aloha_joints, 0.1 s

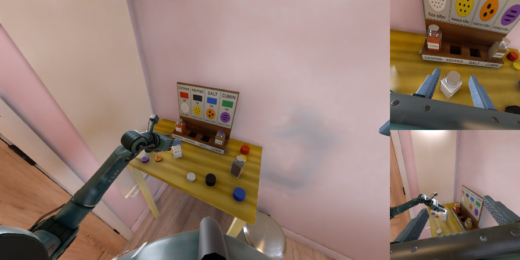R joints 29 39 48 142 -73 91 -7, 299 -256 1368, 67 74 -7, 72 -63 28, 110. L joints 21 29 -22 113 -147 63 6, 551 152 1036, 72 -38 -58, -47 -89 0, 58. Torso joints 503. Base. Camera 115 8 1444, 78 8 -62, 10 -100 0
[0.373, 0.509, -0.391, 1.967, -2.558, 1.102, 0.110, 0.52, 0.506, 0.684, 0.840, 2.484, -1.278, 1.585, -0.122, 1.00, 0.503, 0.000, 0.000, 0.000]

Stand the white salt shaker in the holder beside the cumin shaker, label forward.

[0.363, 0.486, -0.411, 1.908, -2.581, 1.043, 0.087, 0.52, 0.507, 0.684, 0.841, 2.484, -1.278, 1.585, -0.121, 1.00, 0.503, 0.000, 0.000, 0.000]
